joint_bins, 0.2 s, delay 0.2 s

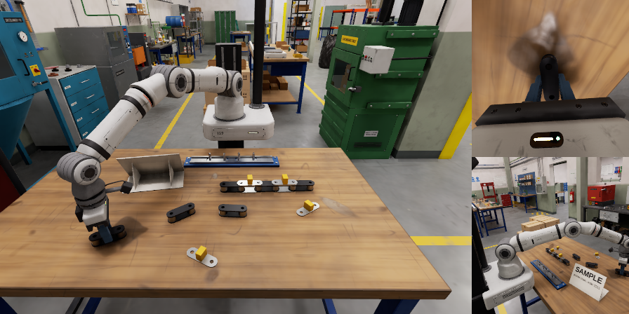R joints 27 72 45 0 64 -142, 715 -340 24, -1 0 -100, 91 42 -1, 30. Torso joints 597. Base. Camera 1182 33 551, -86 0 -51, 0 100 -1

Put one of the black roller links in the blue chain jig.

128 121 131 128 133 129 0 128 128 128 128
